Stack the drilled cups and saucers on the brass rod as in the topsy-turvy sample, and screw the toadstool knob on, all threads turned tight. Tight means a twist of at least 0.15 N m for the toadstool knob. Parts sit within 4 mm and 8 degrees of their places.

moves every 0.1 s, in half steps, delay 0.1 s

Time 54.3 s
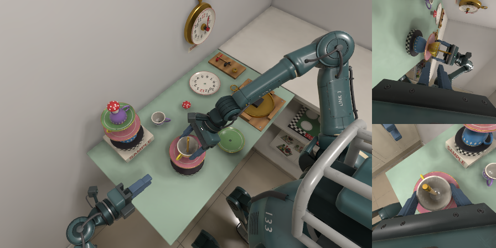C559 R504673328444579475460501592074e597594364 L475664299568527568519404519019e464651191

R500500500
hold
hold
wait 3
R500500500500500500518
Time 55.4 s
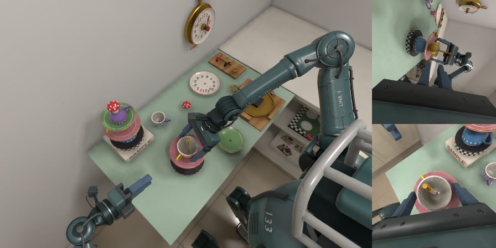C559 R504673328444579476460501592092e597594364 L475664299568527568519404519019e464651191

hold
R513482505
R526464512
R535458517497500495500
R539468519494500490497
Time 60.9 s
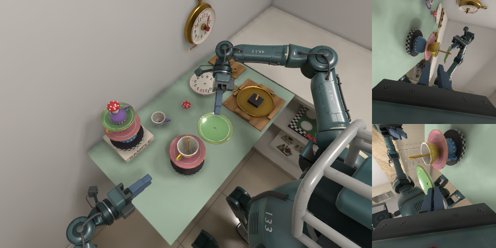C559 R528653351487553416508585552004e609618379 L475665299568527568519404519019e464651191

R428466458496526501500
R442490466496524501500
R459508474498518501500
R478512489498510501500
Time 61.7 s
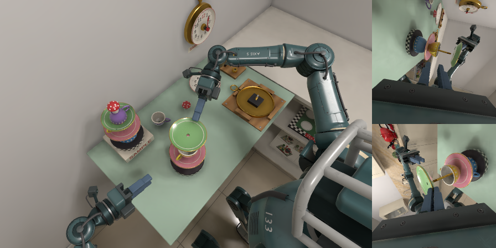C559 R510647341468550420519587546004e603615378 L475664299568527568519404519019e464651191

R500504500
R502510500499500498500e500496498
R502512500
R500510500
R500510500
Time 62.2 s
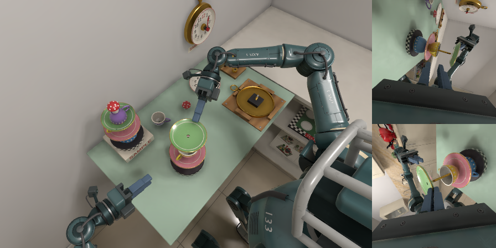C559 R510649341468550419520587546004e603615378 L475665299568527568519404519019e464651191

R500510500
R498510500
R498510501
R498510501
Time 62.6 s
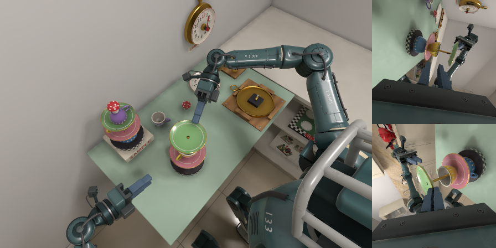C559 R510651341468550419520587546004e602616378 L475665299568527568519404519019e464651191

R500510500
R500508500
R500504500
hold
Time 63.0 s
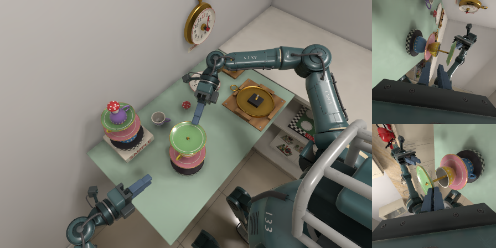C559 R510653341469550419519587546004e602617378 L475665299568527568519404519019e464651191

hold
R500524500
R500546500
R500558500498502500500
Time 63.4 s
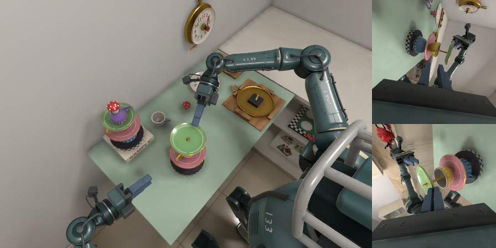C559 R510656341469550419520587546004e602618379 L475664299568527568519404519019e464651191

R500552500
R500534500
hold
hold
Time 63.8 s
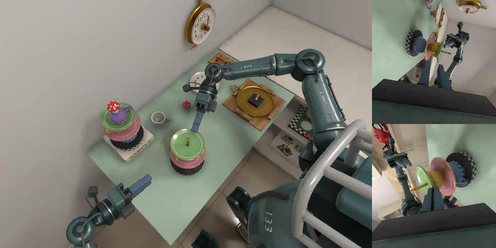C559 R510665341468549419520587545004e602623380 L475665299568527568519404519019e464651191

hold
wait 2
R500502502
R500506502
R500510502
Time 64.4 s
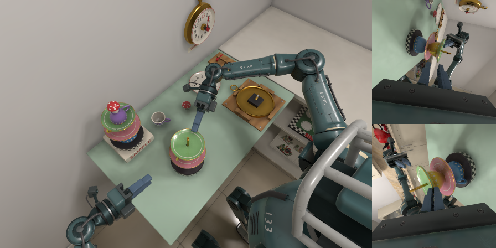C559 R510666341468550419520587545004e602623380 L475664299568527568519404519019e464651191

R500510502
R500500500500500500500
hold
hold
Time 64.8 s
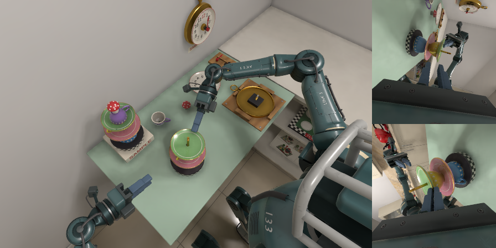C559 R510666341468549419520587545004e602623380 L475665299568527568519404519019e464651191

hold
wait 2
R500500502500500500514
hold
hold
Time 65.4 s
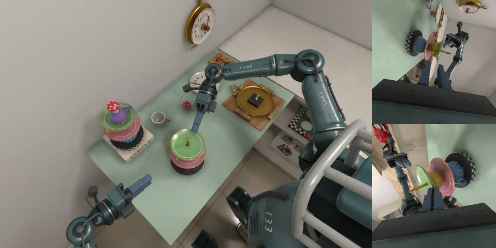C559 R510666341468549419520587545008e602623380 L475665299568527568519404519019e464651191

hold
hold
hold
R505492514 L511492498494498509500
R510484527 L521486497488496518503
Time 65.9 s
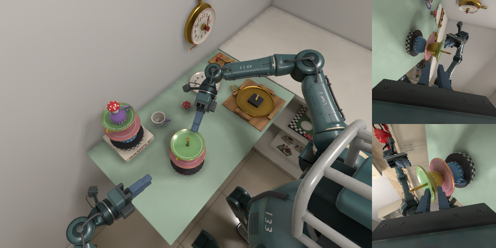C559 R510666341468549419520587545018e602623380 L475664299568528568520404519019e464651191

R514478534 L531478501484496525500
R513480530 L532474512481496528512
R508488518 L533470526479494530500
L530470540479492530514
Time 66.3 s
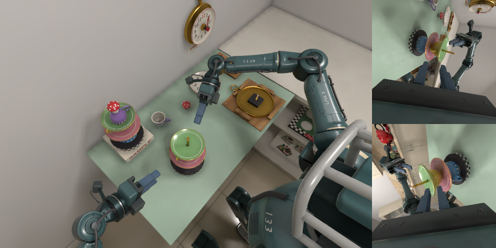C559 R513662348468549419519587545018e604623380 L481659301558548566536412531032e464646191

L526474554479494530500
L522476565479494530515
L517480576479494530500
L513486583480494532515
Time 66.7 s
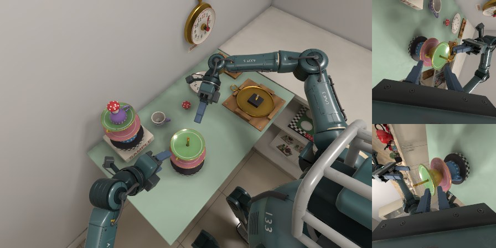C559 R513662348468549419520587545018e604623380 L486653313542569559552428546056e459638206

L507496590480494532500e504436620
L502504595480492530515
L495512600480492530500
L490524601480494530509
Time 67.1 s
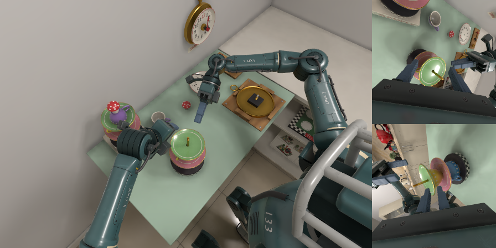C559 R513662348468549419520587545018e604623380 L488653333522585549564450558080e459626231

R500500502 L485538599480494530500
L479552596480494530500
L472564590481494528500
L470574583483494527500
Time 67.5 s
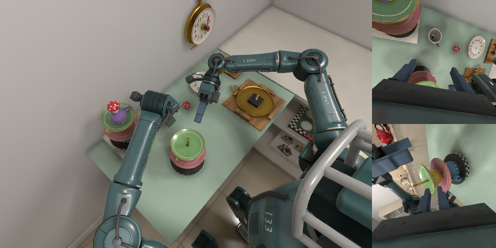C559 R513662348468549419520587545018e604623380 L484661353500593536570475567086e469620257

L466582572484494523500
L465584562487496521500
L468576548490496518500
L476562533492498515500
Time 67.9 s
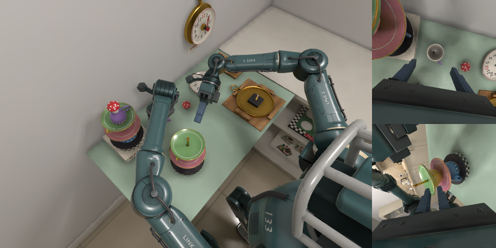C559 R513662348468549419520587545018e604623380 L477677368482595524570495571086e483625277

L484536517
L493516504
L498504500500500500500
L500502500
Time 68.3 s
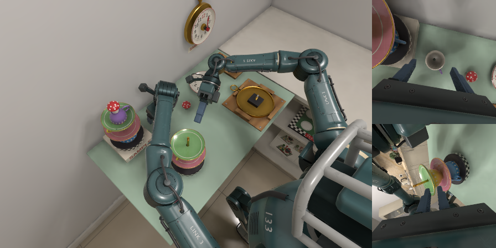C559 R513662348468549419520587545018e604623380 L475684371477595522570500572086e489630284

hold
hold
L499522506
L497542512
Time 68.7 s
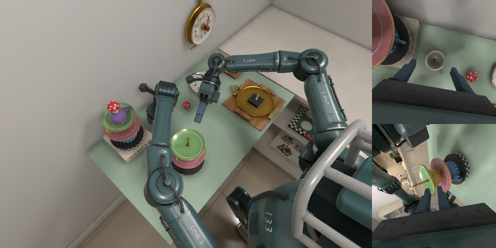C559 R513662348468549419520587545018e604623380 L475684371477595521570500572086e489630284

L495552513
L493546511
L492540508
L492530506
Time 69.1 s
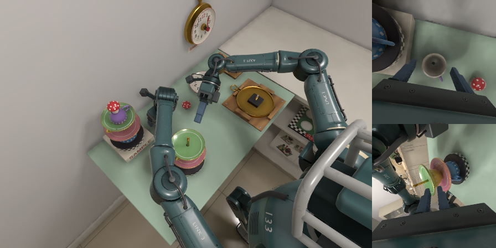C559 R513662348468549419520587545018e604623380 L474694373478595521570500572086e492636287

L495516505
hold
hold
L500500500500500500460
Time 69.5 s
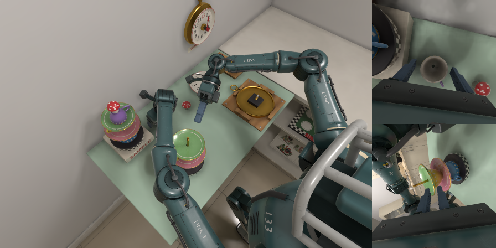C559 R513662348468549419520587545018e604623380 L473697374478595521570500572086e493639288

L500500500500500500460
L500500500500500500460
L500500500500500500460
L500500500500500500460
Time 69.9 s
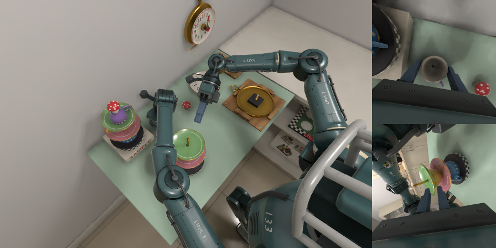C559 R513662348468549419520587545018e604623380 L473697374478595521570500572062e493639288

L500500500500500500460
L500500500500500500490
L500500500500500500490
L500500500500500500490
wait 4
L502472500502500500500
L504442501504502501500
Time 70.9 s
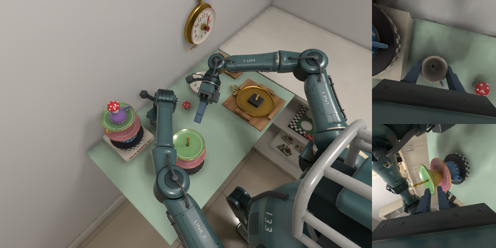C559 R513662348468549419520587545018e604623380 L473697374478595521570500572058e493639288

L511414505514502503500
L519400505524502504500
L521390499530502505500
R500496502 L517390490532502505500
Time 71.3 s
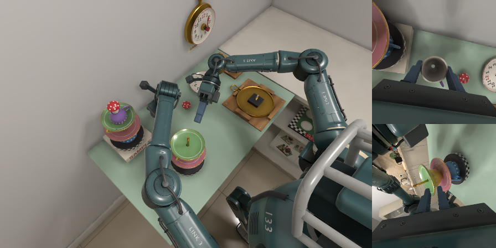C559 R513662348468549419520587545018e604623380 L476678375475591534571493570058e488629283

R498480518493504503500 L513394479534502506500
R496462534485510505509 L508398467535502506500
R489448547474514506500 L502406457535502506500e455450411
R478440548470516507520 L497412450535502506500e458458408
